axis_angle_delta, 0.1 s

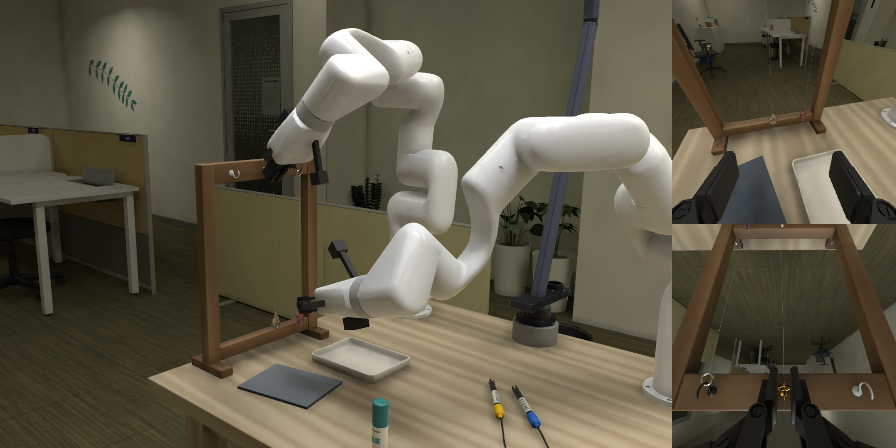R 488 -329 403, 4 -71 -70, 100 5 0, 13. L 491 -183 160, -18 -93 -31, -98 19 0, 89. Camera 1281 674 540, -68 -71 -19, -72 69 0

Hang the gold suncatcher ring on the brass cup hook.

right position: 0.0 0.0 -0.6; rotation: -1.00 -0.06 0.00 10.3; gripper: 0.9
left position: -0.4 2.6 0.6; rotation: 0.30 0.31 -0.90 0.3
